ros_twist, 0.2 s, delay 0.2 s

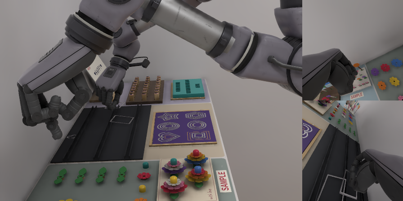R 310 -497 56, 13 -10 -99, 57 82 -1, 0, tips 16 40 108, 21 52 110, 5 44 64, -12 42 57, -28 39 53. L 394 281 283, 0 0 -100, -100 0 0, 0, tips 21 -44 80, 20 -47 125, 5 -44 74, -11 -40 66, -27 -37 59. Base. Camera 315 870 500, -9 -95 -30, -99 12 -7

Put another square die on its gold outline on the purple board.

right_twist: {linear: {x: -0.215, y: 0.174, z: 0.007}, angular: {x: 0.02, y: -0.09, z: 0.23}}
right_gripper: {position: 0.001}
right_thumb: {thumb_x: 0.000, thumb_y: 0.000, thumb_z: 0.000}
right_index: {index_x: 0.000, index_y: 0.000, index_z: 0.000}
right_middle: {middle_x: 0.000, middle_y: 0.000, middle_z: 0.000}
right_ring: {ring_x: 0.000, ring_y: 0.000, ring_z: 0.000}
right_little: {little_x: 0.000, little_y: 0.000, little_z: 0.000}
left_twist: {linear: {x: 0.000, y: 0.000, z: 0.000}, angular: {x: 0.00, y: 0.00, z: 0.00}}
left_gripper: {position: 0.000}
left_thumb: {thumb_x: 0.000, thumb_y: 0.000, thumb_z: 0.000}
left_index: {index_x: 0.000, index_y: 0.000, index_z: 0.000}
left_middle: {middle_x: 0.000, middle_y: 0.000, middle_z: 0.000}
left_ring: {ring_x: 0.000, ring_y: 0.000, ring_z: 0.000}
left_little: {little_x: 0.000, little_y: 0.000, little_z: 0.000}
cmd_vel: {linear: {x: 0.000, y: 0.000}, angular: {z: 0.00}}
